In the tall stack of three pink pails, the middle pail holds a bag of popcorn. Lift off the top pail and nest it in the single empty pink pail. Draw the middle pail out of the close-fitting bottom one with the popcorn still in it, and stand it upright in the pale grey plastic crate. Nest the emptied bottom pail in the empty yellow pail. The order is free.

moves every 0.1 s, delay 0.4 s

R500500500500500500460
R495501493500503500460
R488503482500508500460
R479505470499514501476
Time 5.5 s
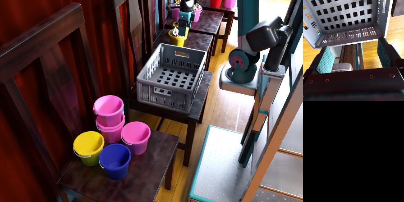C542 R541664569500600500533500594094e591579521

R473507460499519501500
R469508455499522501500
R467509453499523501500
R468509454499522501500
R468508453499522502500
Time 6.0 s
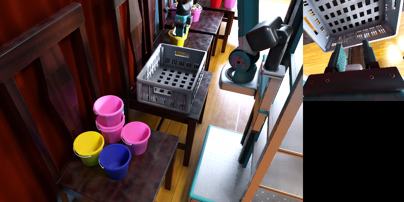C542 R534666559499600499547501588037e590579519

R468507454499522502500
R467508453498523502500
R468509453498523501500
R468508454499522501500
R467508454499522502500
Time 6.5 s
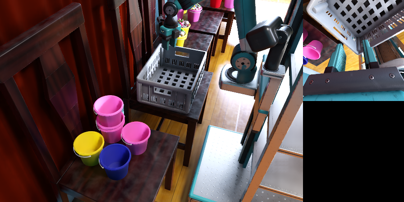C542 R518671534497600499579503562037e583580515

R468508454499522502500
R467509453499522502500
R468508455500522502500
R468508455500522502500
R468508454500522502500
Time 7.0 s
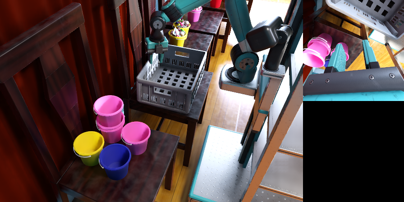C542 R501675509495600499597505524037e571583509

R467509454500523501500
R467509454500523501500
R467509454500522502500
R468508454500522502500
R469508455500522502500
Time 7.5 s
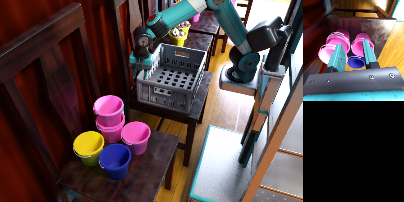C542 R484680483492600502598508483037e556591498

R469508456501521502500
R474507464500518501500
R483505475500512501500
R490502487500507501500
hold
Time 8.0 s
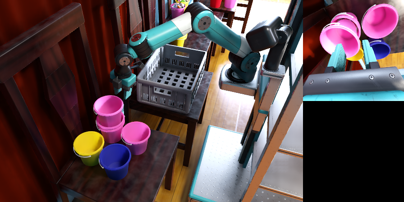C542 R467684458492599506583510445037e542608482

hold
hold
hold
R500502501500500500496
R502512503
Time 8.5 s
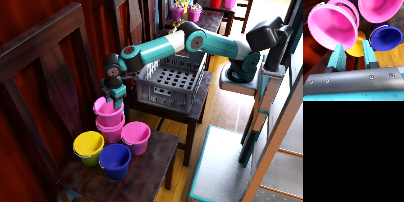C542 R461686449492599508572511432037e535623473

R503523506500500500495
R504527507
R503524506
R501521504
R500518502
R499510501
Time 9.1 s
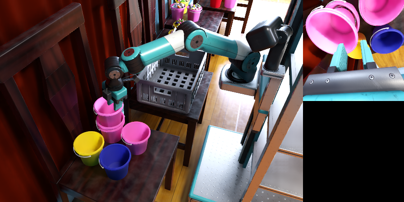C542 R461691450492599508572511432031e535622474

hold
R500500500
R500500500500500500496
hold
hold
